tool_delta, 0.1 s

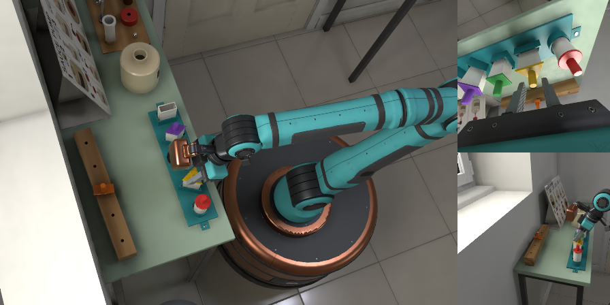R 106 1287 467, -45 88 -12, 27 0 -96, 33. Camera 1401, 15 91 38, 99 -16 0

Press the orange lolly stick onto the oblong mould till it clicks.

R447496516505500510500
